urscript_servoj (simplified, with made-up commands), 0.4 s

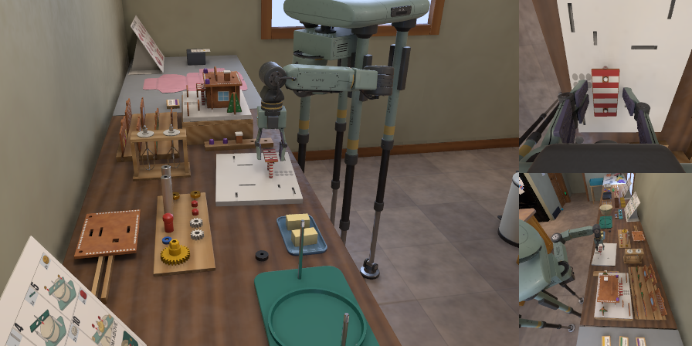R joints -88 102 79 110 74 96 100, 614 231 87, 1 -1 -100, 82 -57 1, 57. Torso joints 602. Base. Camera 1472 1233 678, -56 -69 -45, -78 63 1
servoj([-1.5347, 1.7870, 1.3734, 1.9230, 1.2964, 1.6684, 1.7471])
rq_move(133)
set_torso([0.602])
set_base([0.000, 0.000, 0.0000])

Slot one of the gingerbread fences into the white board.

servoj([-1.4427, 1.8546, 1.3168, 1.8901, 1.2174, 1.7033, 1.6538])
rq_move(211)
